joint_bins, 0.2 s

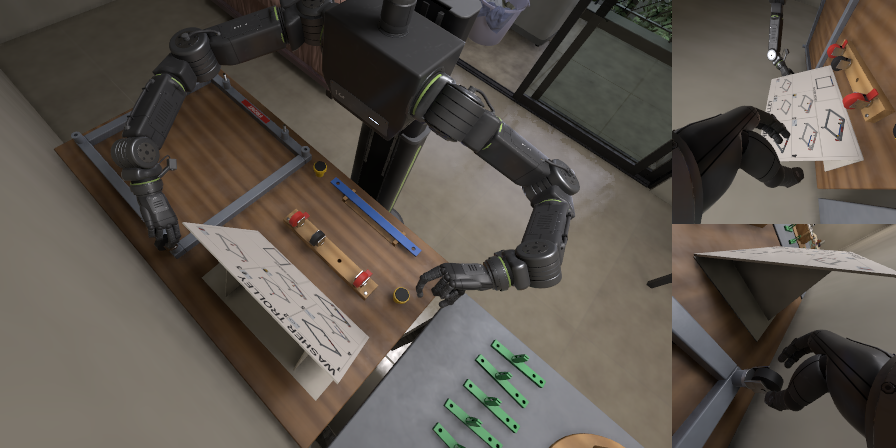R joints 77 33 -84 66 105 -47 -73, 660 -121 912, 40 -1 -92, 4 100 1, 42, tips 12 12 104, 20 67 105, 6 67 106, -9 34 55, -18 32 50. L joints 129 129 -114 121 117 -59 -86, 362 428 1021, 65 0 -76, -36 88 -31, 43, tips 13 -12 104, 20 -67 105, 5 -67 105, -8 -34 55, -18 -33 51. Torso joints 709. Base. Camera 661 368 1671, -38 -26 -89, -69 72 8

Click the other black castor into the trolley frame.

138 152 116 176 117 137 158 136 128 128 128 128 128 128 128 128 128 128 128 128 128 128 128 128 128 128 128 128 128 128 136 128 128 128 128 128 128 128 128 128 128 128 128 128 128 128 128 128 128 128
